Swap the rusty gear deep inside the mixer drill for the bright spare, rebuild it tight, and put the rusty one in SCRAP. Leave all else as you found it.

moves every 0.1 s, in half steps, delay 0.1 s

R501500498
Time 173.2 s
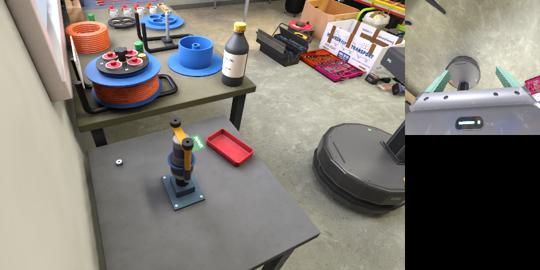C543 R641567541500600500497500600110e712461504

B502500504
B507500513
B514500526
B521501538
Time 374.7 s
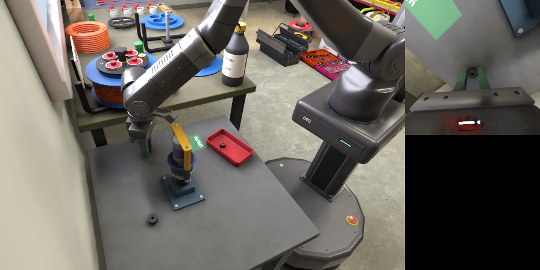C543 R462644382500600500488500401024e525517381

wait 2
R505486496500498500500
R512472491500496500500
R519450484500494500500
R525430476500490500500
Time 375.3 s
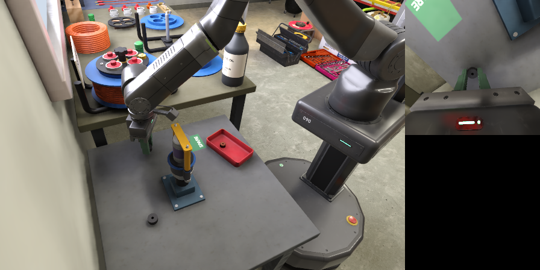C543 R464640381500600500490500401023e527515381

R530414473500488500500
R533408469500488500500
R535408469500488500500
R534408468500486500500
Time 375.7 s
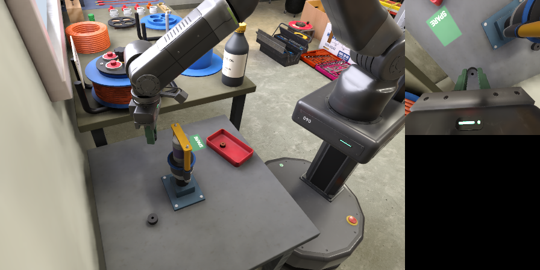C543 R470622375500600500498500400023e536501379

R534406468501486498500
R534406468501486498500
R535408469500486500500
R537412467500486500500
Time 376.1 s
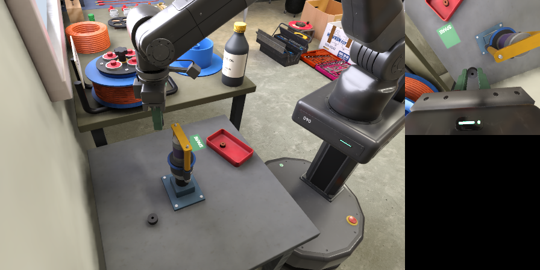C543 R477601368500600500509500400023e548488378

R541434461498484499500
R545458456498482499500
R538480466500486500500
R527494477500490500500
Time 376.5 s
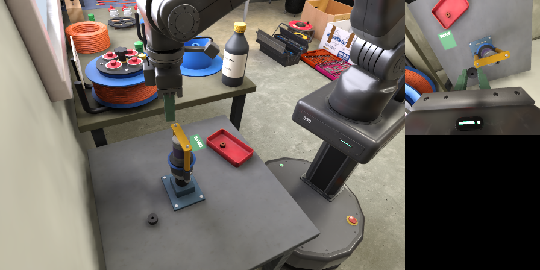C543 R485589359500600500521500402023e560479377

R514500488
hold
hold
hold
hold
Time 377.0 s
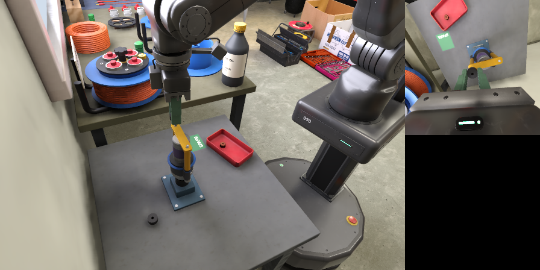C543 R488589357500600500524500403023e562478376

hold
R500500503
hold
hold
R503498500
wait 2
R503504500
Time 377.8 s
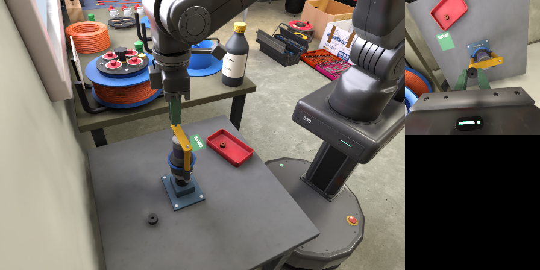C543 R488589357500600500524500403023e562478376

R504512501
R503514502
R502510501
R500506500
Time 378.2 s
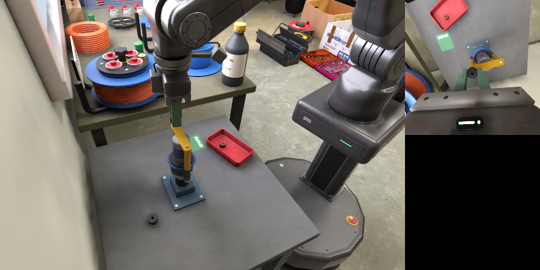C543 R488591357500600500524500403023e561478376

R503504500502508501500
R503502500502546501500
R503500500500588500500
R502500501500606500500
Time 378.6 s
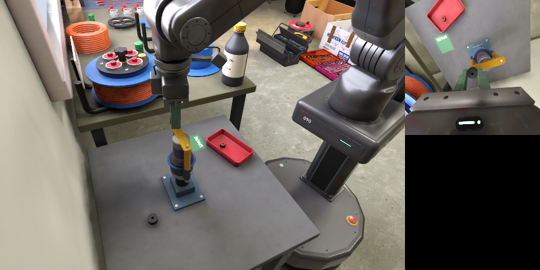C543 R488592357500600500510500400023e561479375

R502500501500610500500
R503500500500610500500
R503500500500610500500
R503500500500612500500
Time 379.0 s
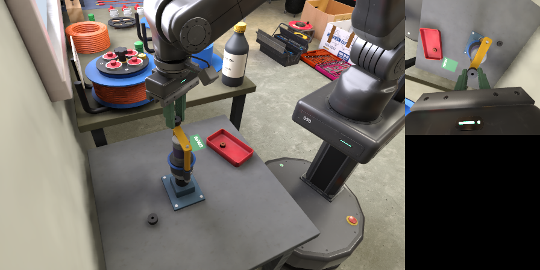C543 R488592357500600500434500425023e561479375

R503500500500612500500
R503500500500610500500
R503500500500610500500
R503500500500610500500
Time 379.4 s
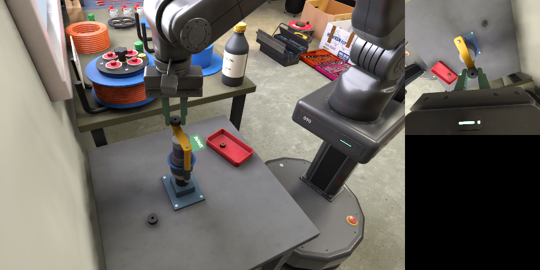C543 R488592357500600500400500499023e561479375

R502500501500610500500
R502500501500612500500
R502500501500612500500
R503500500500610500500
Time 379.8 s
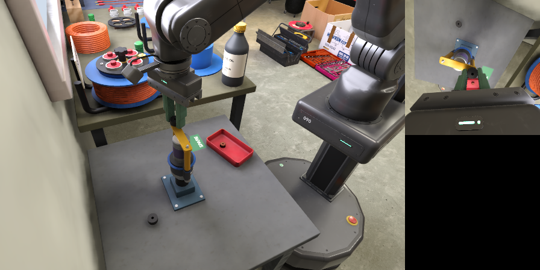C543 R488592357500600500432500573023e561479375

R503500500500610500500
R502500501500610500500
R502500501500612500500
R502500501499612502500
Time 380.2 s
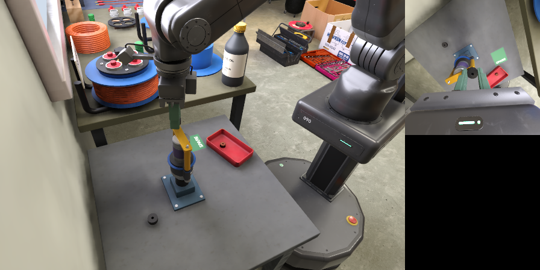C543 R488593357500600500509500600023e561479375

R502500501500610500500
R502500501500610500500
R502500501500610500500
R502500501500612500500
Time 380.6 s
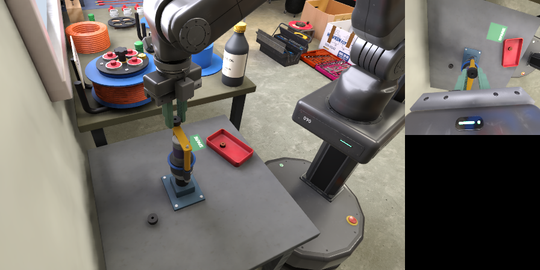C543 R488593357500600500580500560023e561479375

R502500501500612500500
R502500501500610500500
R502500501500610500500
R502500501500610500500
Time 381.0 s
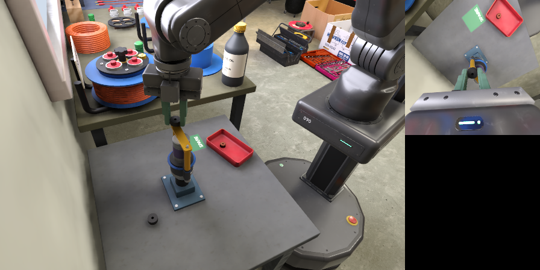C543 R488593357500600500598500481023e561479375

R502500501500604500500
R502500501500564500500
R502500501500522500500
hold
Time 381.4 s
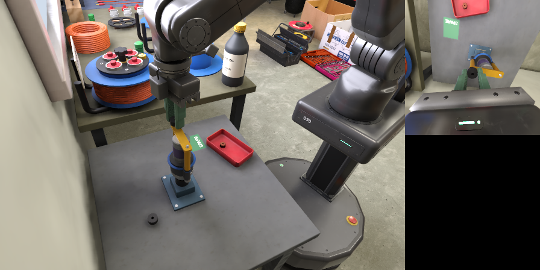C543 R488593357500600500564500423023e561479375

hold
R502500501500500500513
hold
hold
hold
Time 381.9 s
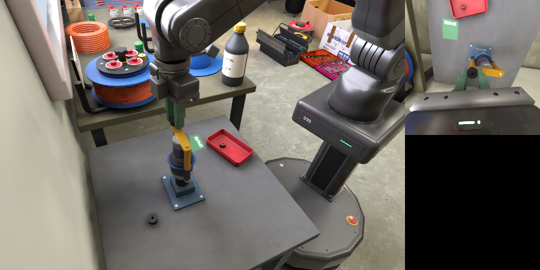C543 R488593357500600500562500422024e561479375

R503498500500492500500
R503496500500454500500
R503496500500412500500
R502496501500394500500
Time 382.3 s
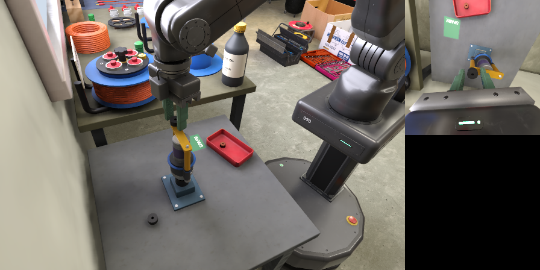C543 R488593357500600500573500432036e560479375

R502498501500390500500
R502498501499388502500
R503498500499388502500
R503498500500390500500
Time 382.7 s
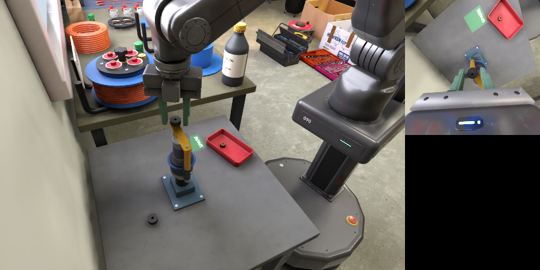C543 R488592357500600500600500507036e561479375

R503500500500390500500
R502500501500390500500
R502498501500390500500
R502498501500390500500
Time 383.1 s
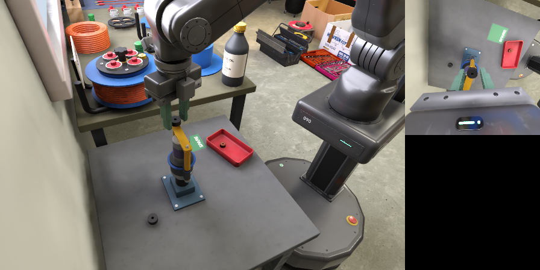C543 R488593357500600500562500579036e561479375

R503498500500388500500
R503498500502388501500
R500498500502390501500
R502498501500390500500
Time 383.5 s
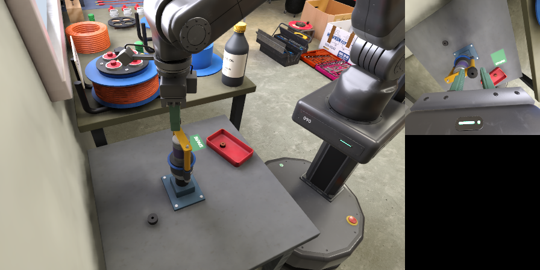C543 R488592357500600500483500598036e561479375

R502500501500390500500
R503498500500390500500
R503498500500388500500
R502498501500388500500
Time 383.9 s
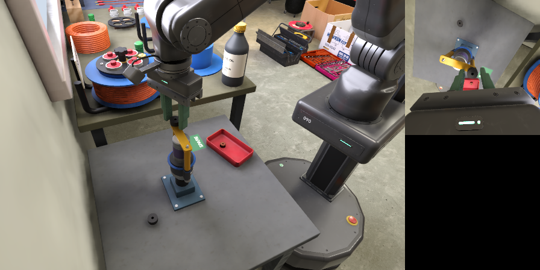C543 R488592357500600500416500554036e561479375

R502498501500390500500
R502498501500390500500
R503500500500390500500
R503500500500390500500
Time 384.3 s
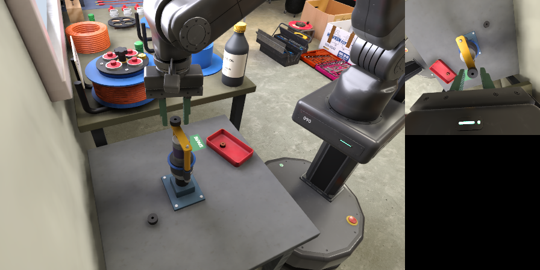C543 R488592357500600500404500473036e561479375

R502498501500390500500
R502498501500388500500
R502498501499396502500
R503498500499436502500
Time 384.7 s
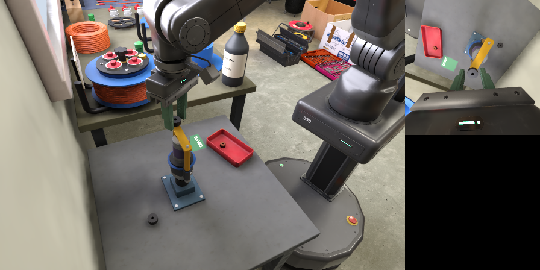C543 R488592357501600500456500410036e561479375

R503498500500478500500
hold
hold
R502498501500500500464
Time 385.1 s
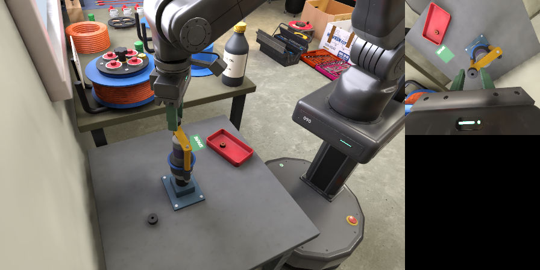C543 R488592357500600500483500401036e561479375

hold
hold
hold
hold
hold
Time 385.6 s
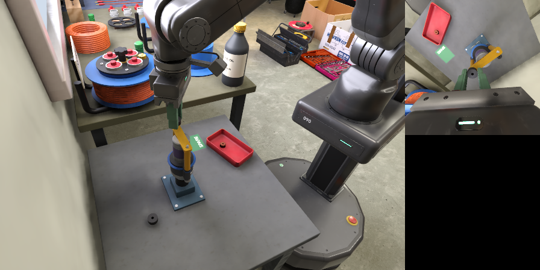C543 R488592357500600500483500401023e561479375

R502498501500508500500
R502500501500546500500
R502500501500588500500
R502500501500608500500
R502500501502610501500
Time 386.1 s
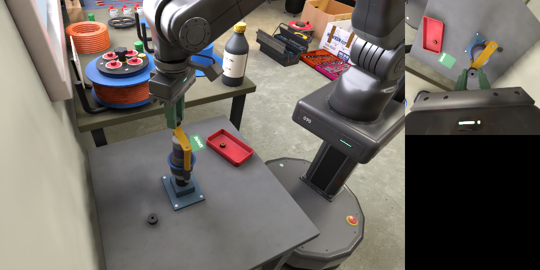C543 R488592357500600500451500413023e561479375

R502500501502610501500
R502500501500610500500
R502500501500610500500
R502500501500612500500
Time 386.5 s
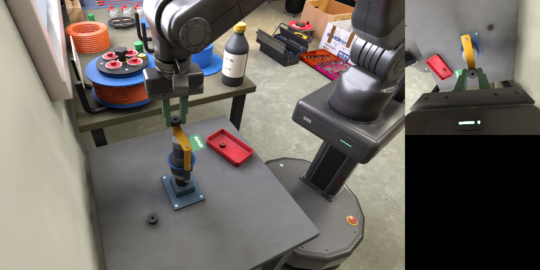C543 R488592357500600500403500478023e561479375

R502500501500612500500
R502500501500610500500
R502500501500610500500
R502500501500612500500
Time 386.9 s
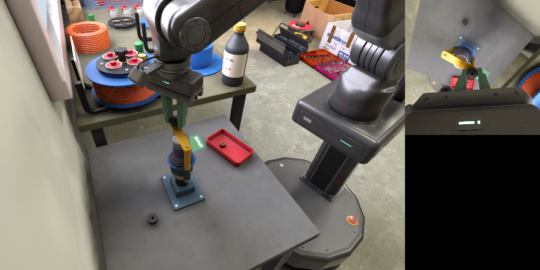C543 R488592357500600500418500557023e561479375

R502500501500610500500
R502500501500610500500
R503500500500612500500
R503500500500612500500
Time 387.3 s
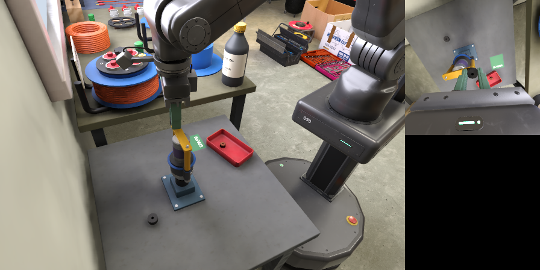C543 R488592357500600500488500599023e561479375

R503500500500610500500
R502500501500610500500
R502500501500610500500
R503500500500610500500
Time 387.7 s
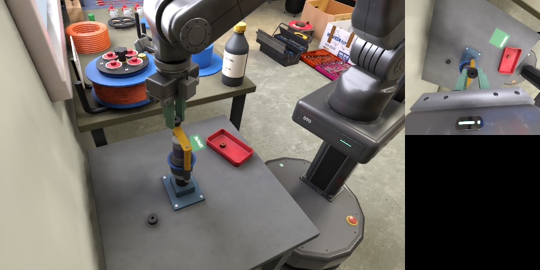C543 R488593357500600500566500575023e561479375

R503500500500610500500
R503500500500612500500
R503500500500612500500
R503500500500610500500
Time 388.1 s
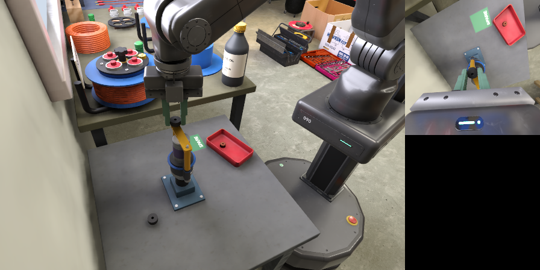C543 R488593357500600500600500502023e561479375

R503500500500610500500
R502500501500604500500
R502498501500564500500
R502498501500522500500
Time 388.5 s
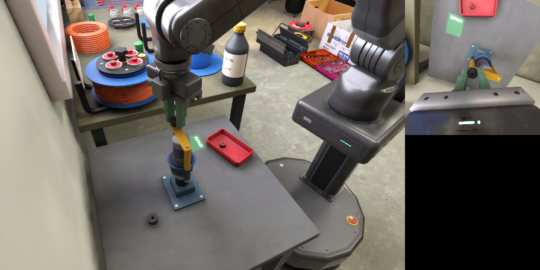C543 R488593357500600500570500428023e561479375

hold
hold
R503498500500500500513
hold
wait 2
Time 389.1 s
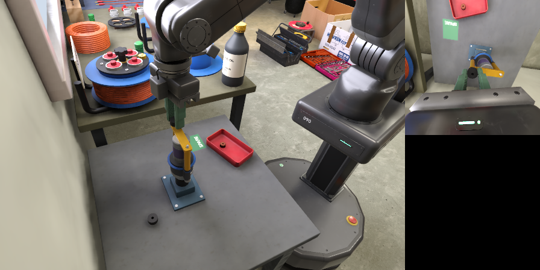C543 R488593357500600500562500422023e561479375

hold
hold
R502500501500492500500
R502500501500454500500
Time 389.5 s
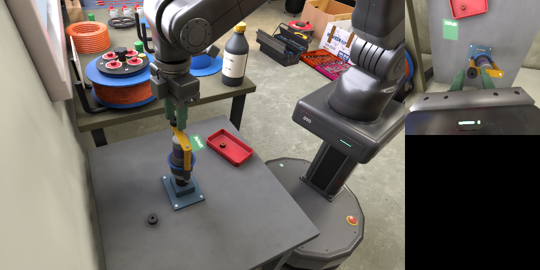C543 R488593357500600500563500422036e561479375

R502498501500412500500
R502498501500394500500
R502498501500390500500
R503498500500390500500
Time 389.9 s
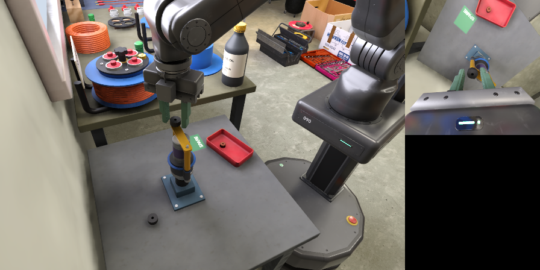C543 R488593357500600500597500476036e561479375

R503498500500390500500
R502498501500388500500
R502500501500388500500
R500500500500390500500
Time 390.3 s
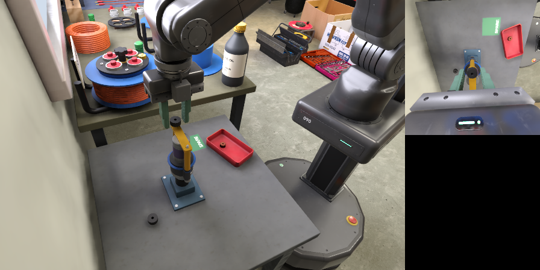C543 R488593357500600500583500556036e561479375

R501498498500390500500
R503498500500390500500
R503498502500390500500
R502498501500388500500
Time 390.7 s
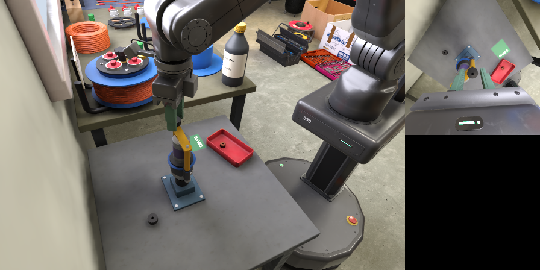C543 R488593357500600500514500599036e561479375

R502498501500388500500
R503498500500390500500
R503498500500390500500
R503498500500390500500
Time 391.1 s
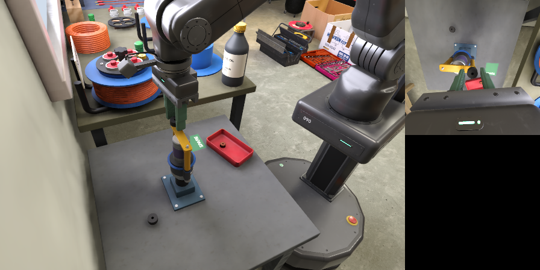C543 R488593357500600500436500577036e561479375

R502500501500390500500
R502500501502388501500
R502498501502388501500
R503498500500390500500
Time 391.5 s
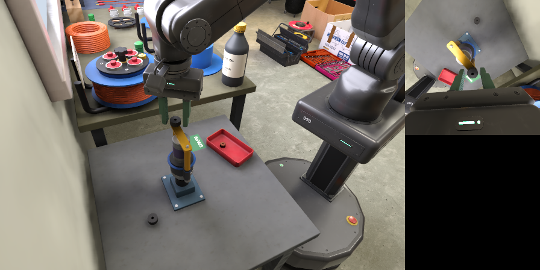C543 R488593357500600500400500504036e561479375

R500498500500390500500
R500498500500390500500
R503498500500390500500
R503500500500390500500
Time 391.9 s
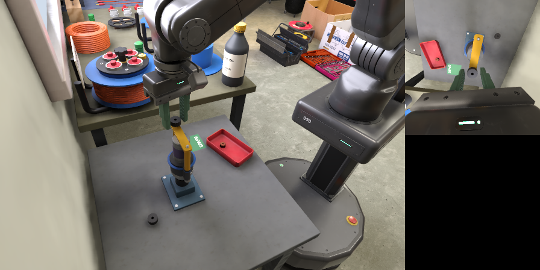C543 R488593357500600500430500429036e561479375

R502498501500396500500
R502498501500434500500
hold
hold
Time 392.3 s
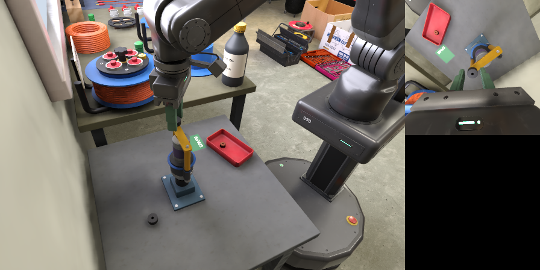C543 R488593357500600500483500401036e560479375

hold
R503498500500500500464
hold
hold
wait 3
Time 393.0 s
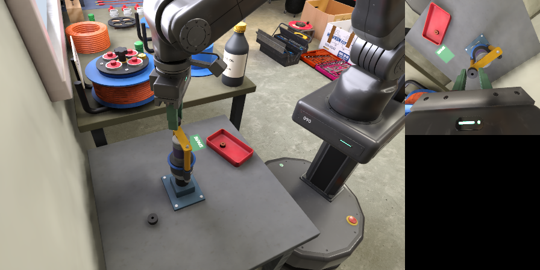C543 R488593357500600500483500401023e561479375

hold
hold
R502500501499526502500
R502500501499570502500
R502500501499600502500
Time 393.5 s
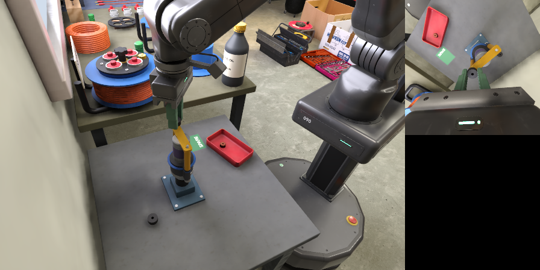C543 R488593357500600500468500405023e561479375

R502500501499608502500
R502500501500610500500
R502500501500610500500
R502500501500610500500
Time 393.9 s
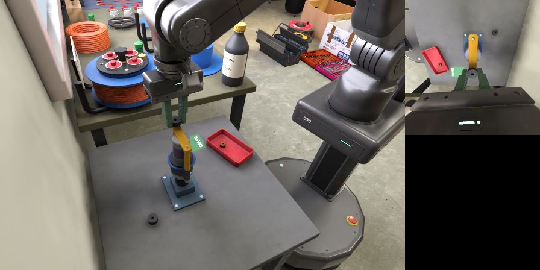C543 R488593357500600500409500458023e560479375

R502500501500612500500
R502500501500612500500
R502500501500610500500
R503500502500610500500
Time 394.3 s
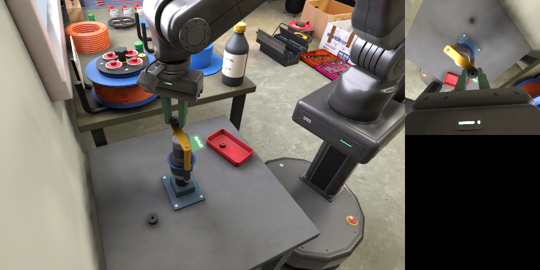C543 R488593357500600500408500539023e560479375

R503500502500610500500
R503500502500612500500
R503500502500612500500
R504500501500610500500
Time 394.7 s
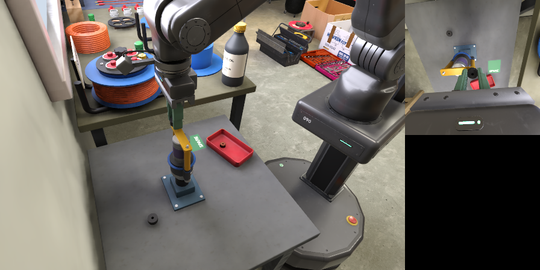C543 R488593357500600500468500595023e561479375

R504500501500610500500
R504500501500610500500
R503500500500610500500
R503500500500612500500
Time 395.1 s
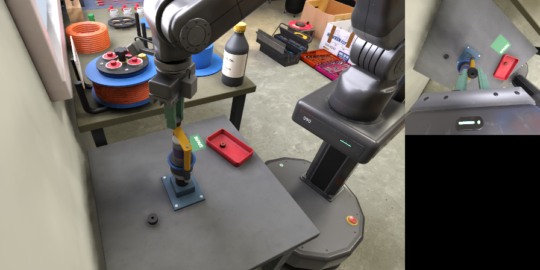C543 R488593357500600500548500588023e561479375

R503500500500612500500
R503500500500610500500
R503500500500610500500
R503500500500610500500
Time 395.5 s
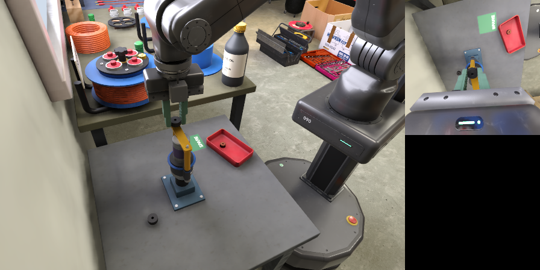C543 R488593357500600500597500523023e561479375

R503500500500610500500
R503500500500612500500
R503500500500612500500
R503500500500586500500
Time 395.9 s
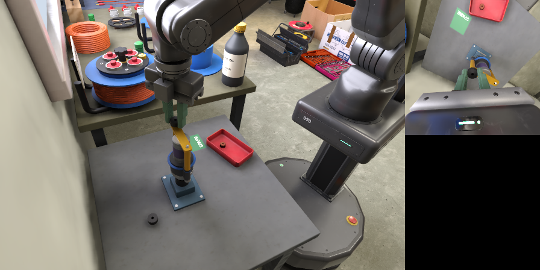C543 R488593357500600500582500442023e561479375

R503500500500540500500
R502498501500510500500
hold
hold
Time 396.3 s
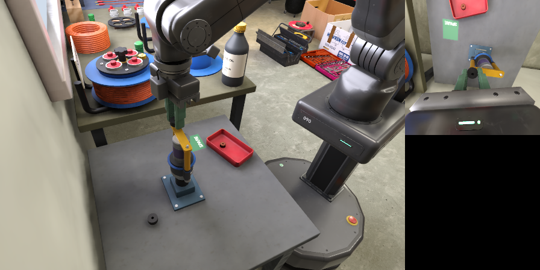C543 R488593357500600500562500422023e561479375

R503498500500500500514
hold
hold
hold
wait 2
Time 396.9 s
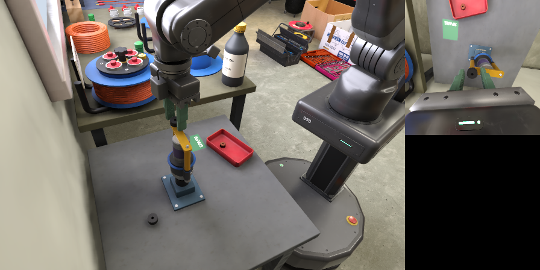C543 R488593357500600500562500422037e561479375

R502500501500474500500
R502500501500430500500
R502498501500400500500
R502498501500392500500
